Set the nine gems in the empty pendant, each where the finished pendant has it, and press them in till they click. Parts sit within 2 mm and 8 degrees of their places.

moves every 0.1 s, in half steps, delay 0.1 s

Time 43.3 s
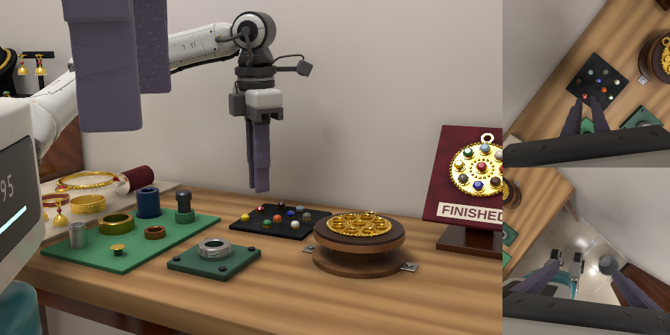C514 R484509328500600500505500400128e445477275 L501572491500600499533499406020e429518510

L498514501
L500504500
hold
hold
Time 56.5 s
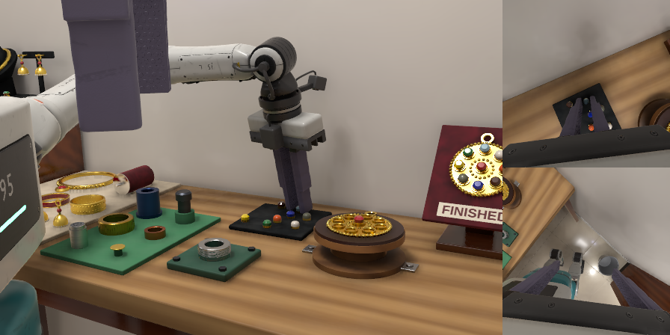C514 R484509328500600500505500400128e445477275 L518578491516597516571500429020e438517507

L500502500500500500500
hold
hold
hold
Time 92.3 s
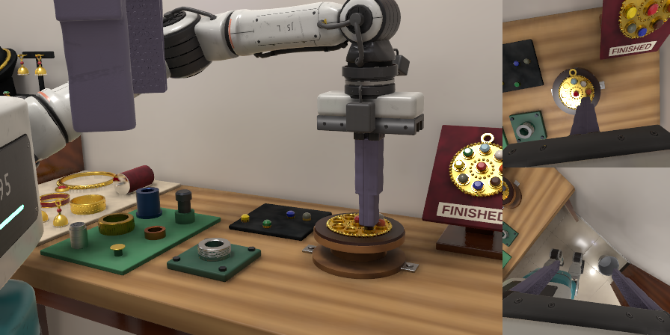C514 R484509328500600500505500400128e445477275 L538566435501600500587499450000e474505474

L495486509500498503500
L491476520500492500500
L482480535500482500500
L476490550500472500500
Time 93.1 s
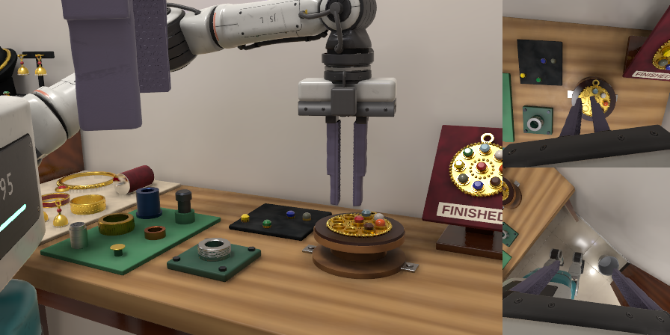C514 R484509328500600500505500400128e445477275 L530562450500600500598500478020e463504486

L472514557500466500500
L473514556501466502500
L473514556501464502500
L473516556500464500500
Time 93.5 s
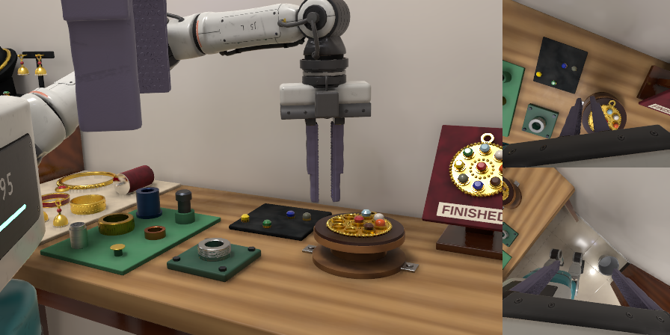C514 R484509328500600500505500400128e445477275 L524565463500600500600500504020e455507494

L473518556500466500500
L473520556500466500500e463512528
L473520556501466502500
L473520553501466502500
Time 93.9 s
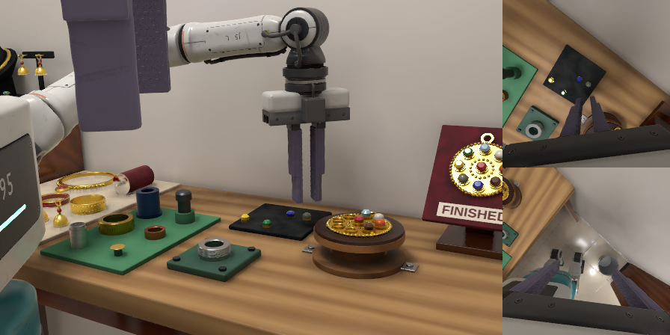C514 R484509328500600500505500400128e445477275 L518569475500600500595500531020e447510501

L480522545500470500500
L484518534500476500500
L490512519500486500500
hold
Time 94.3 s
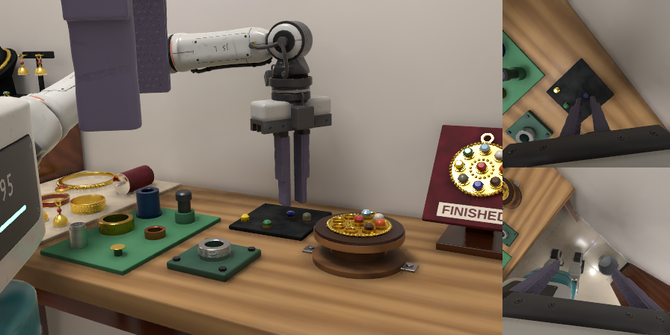C514 R484509328500600500505500400128e445477275 L514573484500600500587500550020e442513505

L501502502
hold
hold
hold
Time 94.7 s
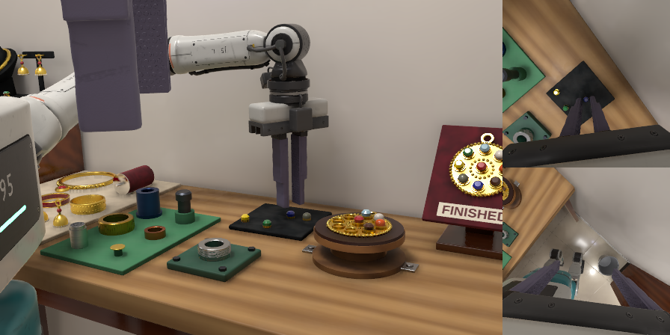C514 R484509328500600500505500400128e445477275 L514574484500600500587500550020e442514505

hold
L500510500
L500520500
L500524500
L500520500
L500512500
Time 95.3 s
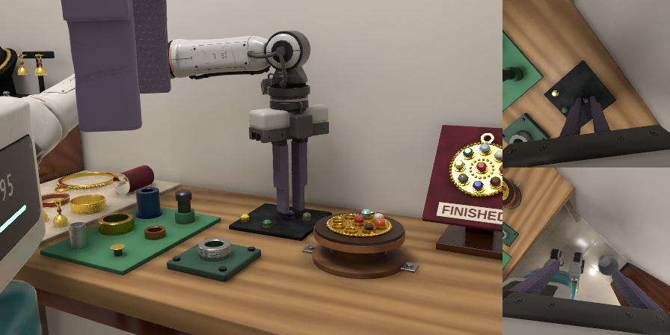C514 R484509328500600500505500400128e445477275 L514578484500600500587500550020e442515505

hold
hold
L500498500500500500480
L500500500
hold
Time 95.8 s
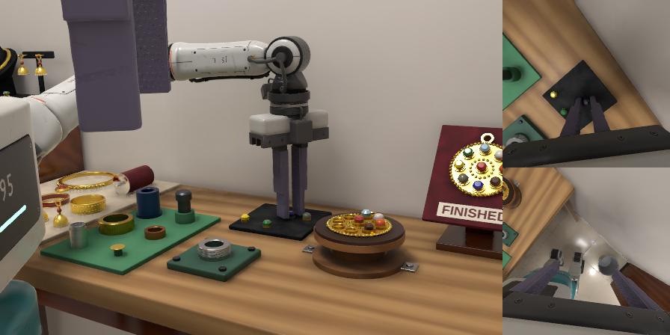C514 R484509328500600500505500400128e445477275 L514579484500600500587500550020e442515505

hold
hold
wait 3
L502482493500498500500
L505462481500494500500
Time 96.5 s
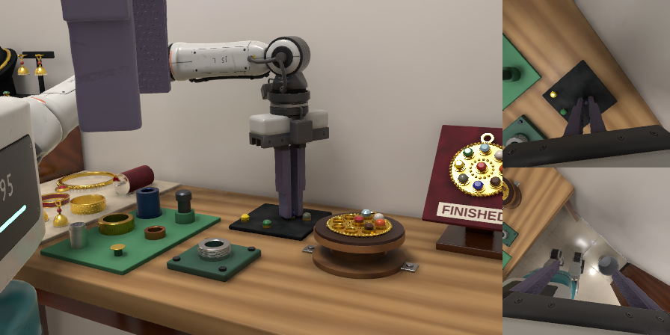C514 R484509328500600500505500400128e445477275 L514577484500600500586500551012e442515505

L516448456500484500500e524464475
L525446433501472502500e538452461
L533450417501468502500
L535460407500468500500
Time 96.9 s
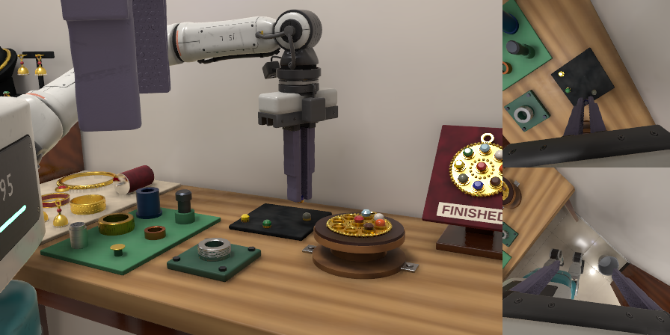C514 R484509328500600500505500400128e445477275 L519566470499600501576500565012e450506498

L534470402499466498500
L535476401499466498500
L537486400499466498500e549470434
L537498403499468498500
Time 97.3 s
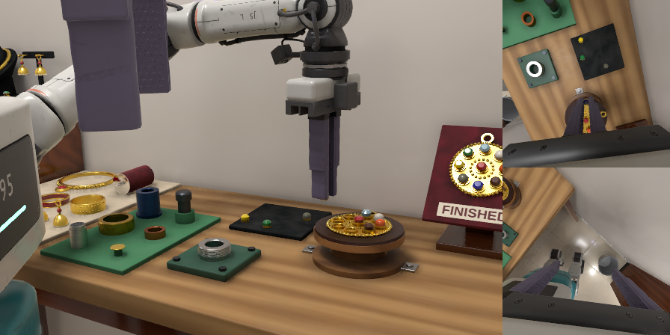C514 R484509328500600500505500400128e445477275 L527561449499600500557500582012e461499484

L531512421499472498500
L522522441499478498500
L512520470499486498500
L504510492
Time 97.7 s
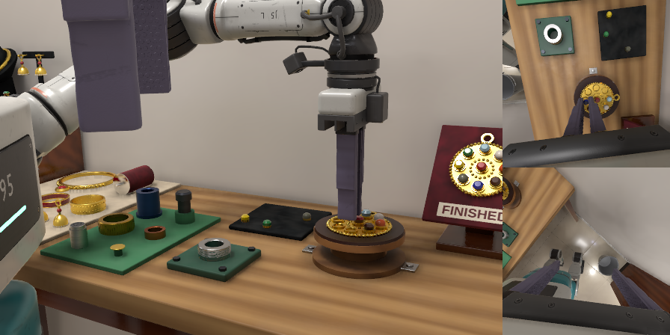C514 R484509328500600500505500400128e445477275 L532564436500600500542500591012e468498475

hold
L498502501500500500500
hold
L500500500
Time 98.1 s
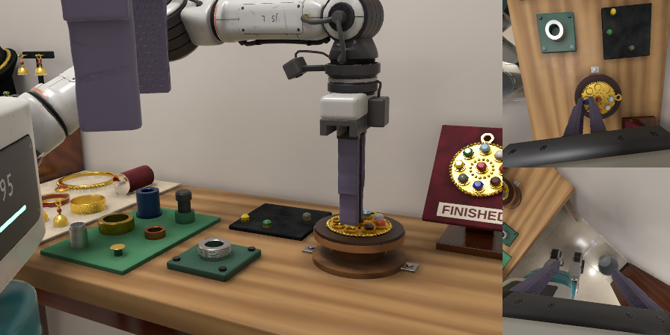C514 R484509328500600500505500400128e445477275 L532565436500600500542500591012e468499476

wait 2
L501506502
L501510502
L501512502
L500510500
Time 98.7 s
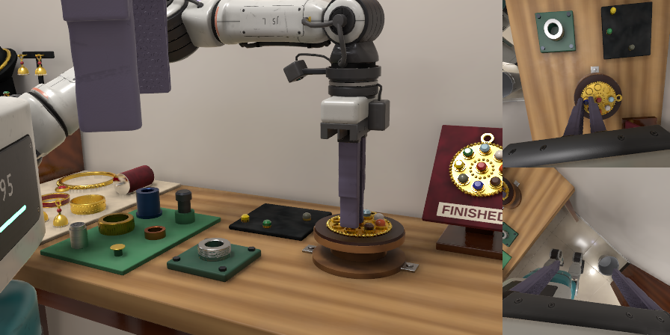C514 R484509328500600500505500400128e445477275 L532566436500600500542500591012e468499476

L500508500
L500506500
hold
L500506500
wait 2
L500506500500500500510
